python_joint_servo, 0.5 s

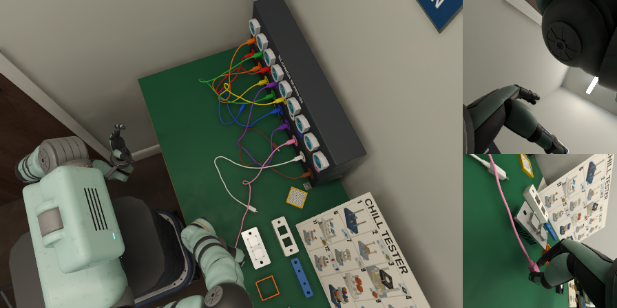R joints 141 37 -129 134 111 -91 160, 400 -181 834, -20 -37 -91, 89 -46 0, 2, tips 12 30 104, 13 52 106, 6 37 54. L joints -30 23 -18 144 0 80 28, 237 229 1001, 48 -50 72, -5 -83 -55, 81, tips 13 10 103, 18 -89 104, 3 -90 105. Torso joints 138. Base. Camera 400 -172 1875, 11 29 -95, 93 -37 0
right.servo_j([2.462, 0.652, -2.258, 2.343, 1.933, -1.596, 2.800])
right.gripper.move(0.002)
right.move_thumb(0.012, 0.030, 0.104)
right.move_index(0.013, 0.052, 0.106)
right.move_middle(0.006, 0.037, 0.054)
left.servo_j([-0.524, 0.405, -0.311, 2.505, -0.003, 1.388, 0.485])
left.gripper.move(0.081)
left.move_thumb(0.013, 0.010, 0.103)
left.move_index(0.018, -0.089, 0.104)
left.move_middle(0.003, -0.090, 0.105)
torso.move(0.138)
base.move(0.000, 0.000, 0.000)

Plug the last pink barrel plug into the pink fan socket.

right.servo_j([2.408, 0.615, -2.283, 2.390, 1.864, -1.593, 2.912])
right.gripper.move(0.000)
right.move_thumb(0.013, 0.033, 0.104)
right.move_index(0.013, 0.049, 0.105)
right.move_middle(0.006, 0.038, 0.055)
left.servo_j([-0.523, 0.405, -0.312, 2.506, -0.003, 1.386, 0.484])
